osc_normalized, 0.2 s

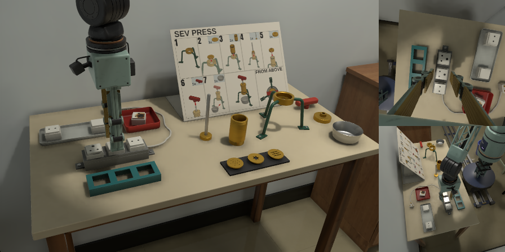R 701 562 79, 0 1 -100, 100 1 0, 58. Camera -90 677 589, 79 -33 -52, -36 -93 4

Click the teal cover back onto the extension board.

[-0.045, 0.004, 0.050, 0.106, -0.004, -0.001, 0.30]
